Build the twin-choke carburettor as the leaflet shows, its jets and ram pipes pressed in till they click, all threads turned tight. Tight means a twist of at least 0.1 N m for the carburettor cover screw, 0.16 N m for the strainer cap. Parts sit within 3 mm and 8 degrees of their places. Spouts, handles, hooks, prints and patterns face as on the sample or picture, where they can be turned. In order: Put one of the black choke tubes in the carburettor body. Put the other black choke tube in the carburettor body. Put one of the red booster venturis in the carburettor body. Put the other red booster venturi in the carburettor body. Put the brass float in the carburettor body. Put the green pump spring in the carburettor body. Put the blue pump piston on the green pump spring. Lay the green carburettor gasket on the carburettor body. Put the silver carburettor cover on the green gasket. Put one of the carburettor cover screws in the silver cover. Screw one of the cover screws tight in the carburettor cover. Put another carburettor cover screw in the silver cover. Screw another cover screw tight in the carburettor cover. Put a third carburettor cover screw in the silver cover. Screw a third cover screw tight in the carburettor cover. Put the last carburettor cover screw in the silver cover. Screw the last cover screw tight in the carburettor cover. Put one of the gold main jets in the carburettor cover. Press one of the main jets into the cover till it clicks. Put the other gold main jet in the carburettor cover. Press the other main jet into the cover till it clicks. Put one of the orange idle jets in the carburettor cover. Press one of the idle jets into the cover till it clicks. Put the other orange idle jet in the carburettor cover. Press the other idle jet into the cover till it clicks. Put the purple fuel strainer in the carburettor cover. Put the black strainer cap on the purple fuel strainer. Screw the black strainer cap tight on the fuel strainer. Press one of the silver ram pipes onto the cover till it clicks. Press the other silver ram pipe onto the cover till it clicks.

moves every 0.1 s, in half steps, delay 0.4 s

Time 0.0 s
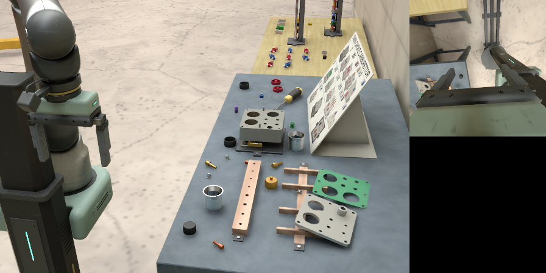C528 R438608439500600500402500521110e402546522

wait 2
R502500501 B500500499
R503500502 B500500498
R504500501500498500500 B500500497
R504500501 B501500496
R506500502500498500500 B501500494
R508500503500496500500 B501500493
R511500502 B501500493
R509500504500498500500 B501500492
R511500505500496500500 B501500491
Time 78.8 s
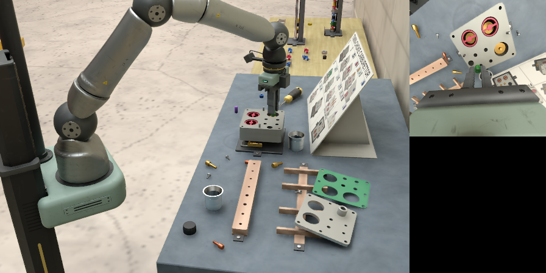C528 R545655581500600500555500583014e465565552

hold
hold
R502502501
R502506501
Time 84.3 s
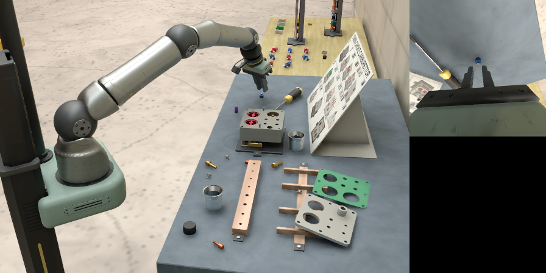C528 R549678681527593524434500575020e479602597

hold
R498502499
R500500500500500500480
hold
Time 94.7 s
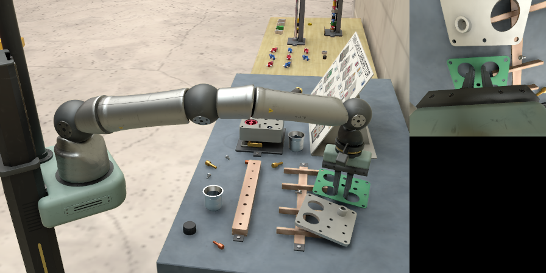C528 R582682511495600502407494536015e495618520

R483442529497530501500
R469462549496534499500
R456480569496534499500
R447490578496534499500e456416501
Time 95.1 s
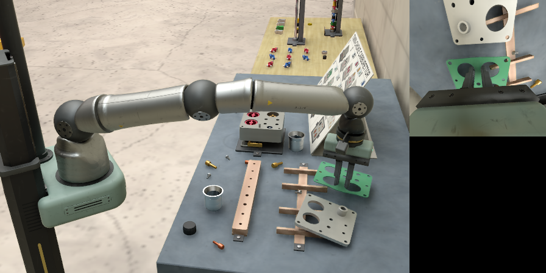C528 R582673511495600502409495541015e495615521

R451494580496536499500
R451492580498536499500
R451492580498534499500
R451492580497534498500
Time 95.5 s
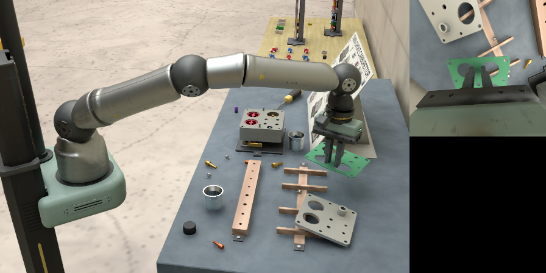C528 R577664520496600500420497559015e488597521

R451492580497534498500
R449492579497534498500
R452492578497536498500e475466536
R451492580498536499500
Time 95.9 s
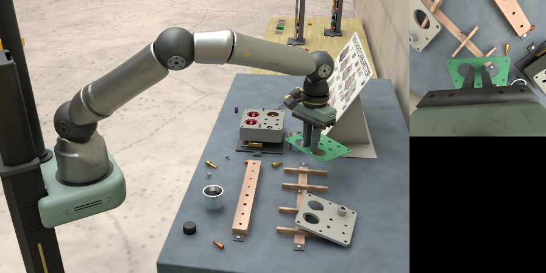C528 R565662540497600498441500581015e480583526

R451492580498534499500
R451492580497534498500
R452492578497534498500
R452492578498534496500
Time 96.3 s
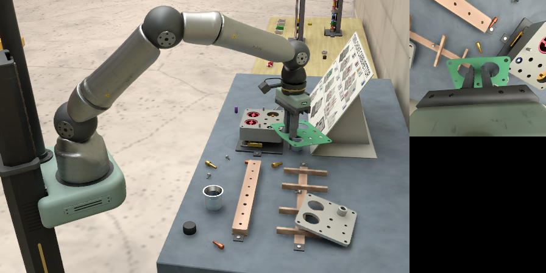C528 R554660558499600495465504593015e473573534

R451492580498536496500
R452494574497534498500
R458496566497528498500e486490532
R471504546499520497500
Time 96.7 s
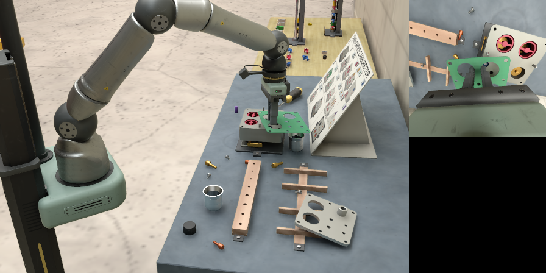C528 R543659575499600494490506599015e467567544

R487516523501510498500
R497516508
hold
hold
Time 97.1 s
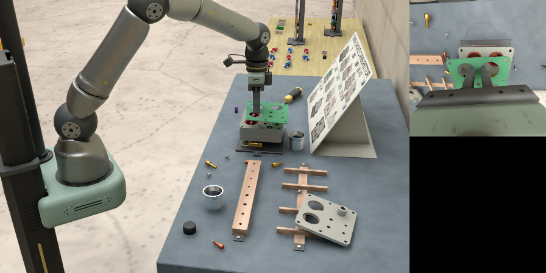C528 R533657592500600491515509598015e463563553

hold
R498508499
R498514499
R501514498
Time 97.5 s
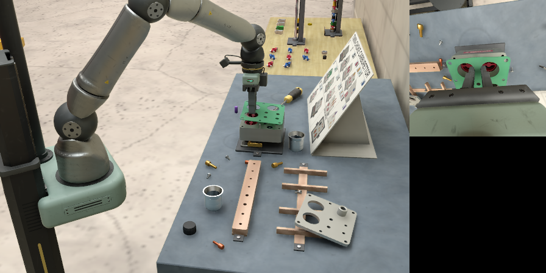C528 R531660595500600492520508598015e463563554

R500512500
R500510500
R500510500
R500510500
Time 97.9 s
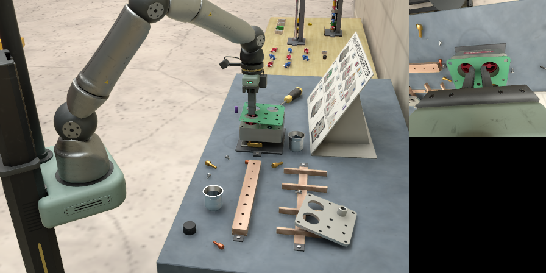C528 R531661595500600492520508598015e463564554

R500510500
R500506500
hold
hold
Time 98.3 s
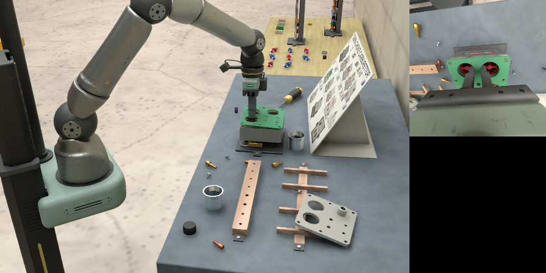C528 R531664595500600492520508598015e464564555

R500502500498500499512
hold
hold
hold
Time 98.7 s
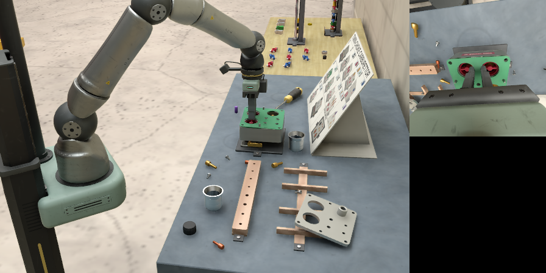C528 R531665595500600492520508598015e465565555

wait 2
R500486500
R501470498
R505460482501502503500
R511462459501504506503
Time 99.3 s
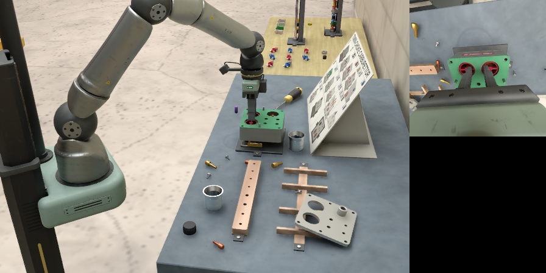C528 R531665595501600491520508598027e464565555

R518480430504504505500
R525500410504504505500
R529510401501506506500e511508455
R527512403501506506500
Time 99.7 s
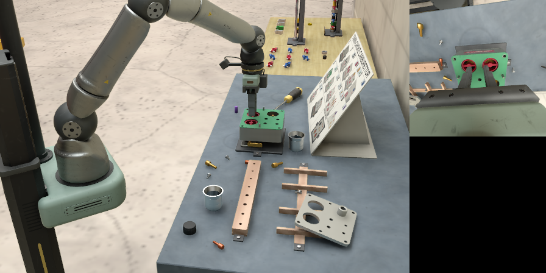C528 R532660593500600491520509598027e463563554

R526512401501506506500
R526512401502506504500
R529510401502506504500
R527510403501504506500
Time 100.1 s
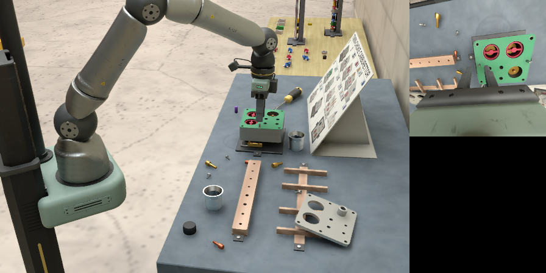C528 R537658575496600493524507597030e463563546

R527512403501504506500
R526510401502506504500e521528454
R527510400502506504500e523532452
R529512401501504506500e525536456
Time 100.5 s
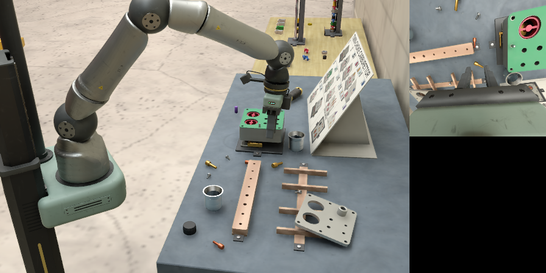C528 R542660553492600496528507596030e466566537

R527510403501504506500
R526510401501506506500
R526512401501506506500
R527512403501506506500
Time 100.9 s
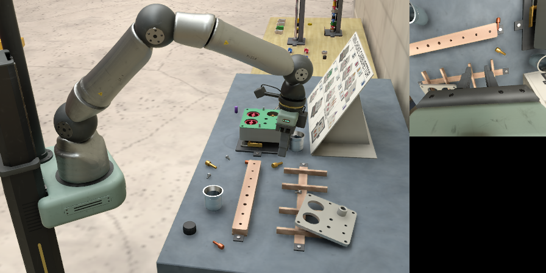C528 R548663531488599498531506595030e470572527

R527510403501506506500
R527514407502504504500
R521528423501504503500
R514538444499504504500
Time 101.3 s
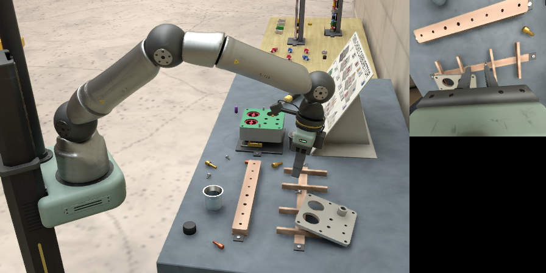C528 R553665509483599500535506594030e477582519

R507538471
R504532491
R500518500
hold
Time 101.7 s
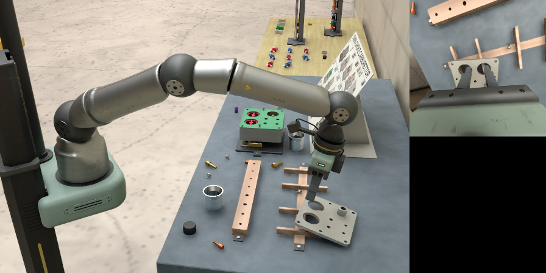C528 R558669489479598502538506592030e484598511

hold
R500498500
R500500500
R498506506503502502500
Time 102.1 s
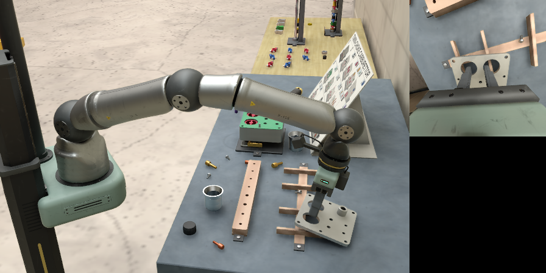C528 R559676485478598502539507592030e487605510

R498512511506502502500
R500512507
R499508502
R500506500
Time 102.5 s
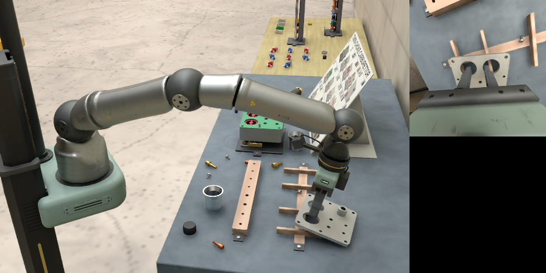C528 R559675485478598502539507592030e487604510

hold
hold
R500500500500500500479
hold
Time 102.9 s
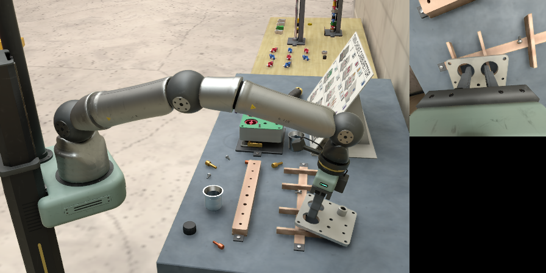C528 R559678487477597505539505592030e487605509

hold
hold
hold
hold
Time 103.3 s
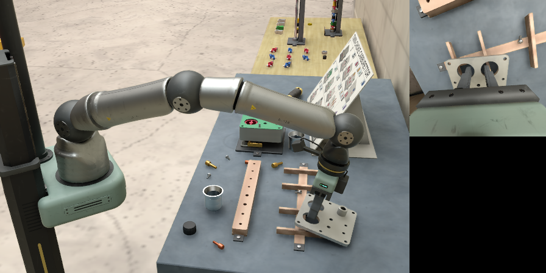C528 R559678487477597505539505592021e487606509

R500486500
R500468500
R500438500499498497500
R499418504501496496500
R492426533499496494500e474442509
R484450566499496494500
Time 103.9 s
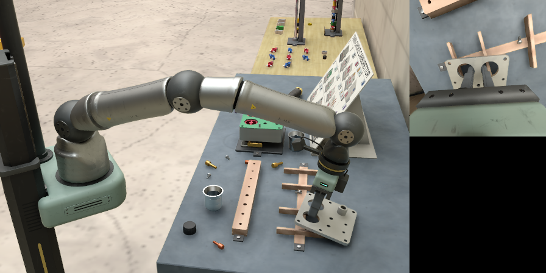C528 R559676487477597505539505592019e487606510

R477472588500494493500
R474488596500494493500
R471494599501496496500
R473494600501496496500
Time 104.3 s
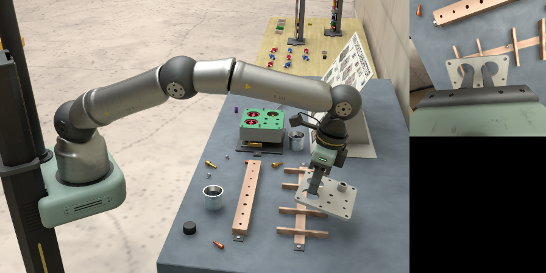C528 R558662492480598504537504593019e483597511

R473496600500496493500
R473496600500496493500
R473494600499494494500e476464532
R474496599499494494500
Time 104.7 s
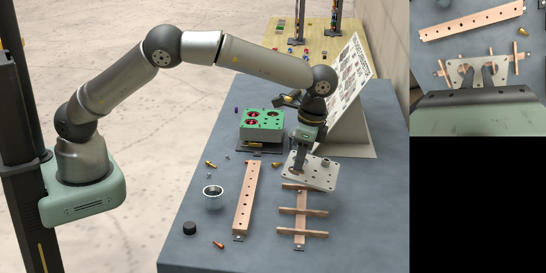C528 R552659513484599503534503594019e475581518

R474496599500494493500
R473494600502496494500
R473494600501496496500
R473496600499494494500
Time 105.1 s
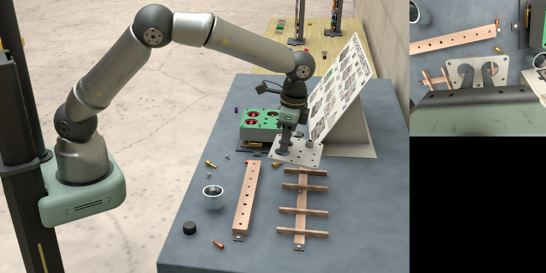C528 R547659535488599502530502595019e469571527

R473496600500494493500
R471496599500496493500
R473494597499496494500e489492534
R474494599499494494500
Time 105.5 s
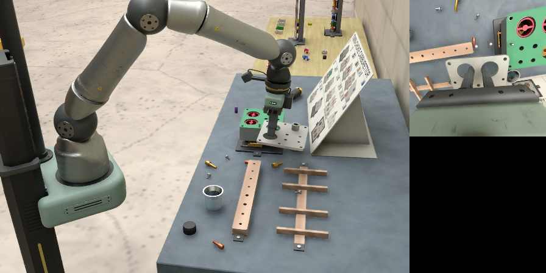C528 R542658555492600501527501596019e465565535

R477496591499496494500
R478498582501496496500
R484510552501496496500
R493518522
